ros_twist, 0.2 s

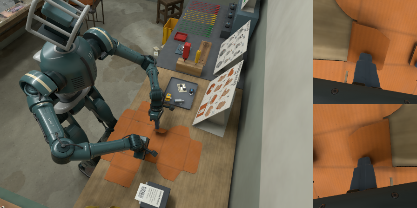R 539 -88 22, 11 37 -92, 23 -91 -34, 0. L 516 73 38, 22 -25 -94, 14 -95 29, 0. Base. Camera 804 -584 1100, -27 58 -77, 88 47 5

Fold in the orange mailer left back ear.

right_twist: {linear: {x: 0.000, y: 0.000, z: 0.000}, angular: {x: 0.00, y: 0.00, z: 0.00}}
right_gripper: {position: 0.000}
left_twist: {linear: {x: -0.013, y: -0.027, z: -0.062}, angular: {x: -0.20, y: -0.04, z: -0.03}}
left_gripper: {position: 0.000}
cmd_vel: {linear: {x: 0.000, y: 0.000}, angular: {z: 0.00}}
